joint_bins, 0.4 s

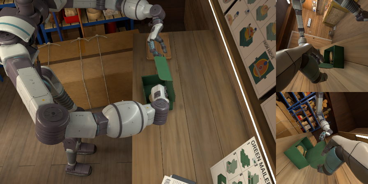R joints 90 57 -101 86 -17 49 53, 706 -205 202, 38 50 -78, -30 86 41, 23, tips 22 28 153, 22 89 155, 9 54 93. L joints 53 52 -47 92 119 -64 -118, 677 187 183, 48 -49 -73, 56 81 -17, 47, tips 21 -25 154, 34 -92 155, 9 -92 155. Torso joints 561. Base. Camera 693 -1173 1278, -9 68 -73, 100 7 -5

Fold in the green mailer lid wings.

125 91 136 67 110 205 71 49 128 128 128 128 128 128 128 128 128 128 128 128 128 128 128 128 101 128 128 128 128 128 128 128 128 128 128 128 128 128
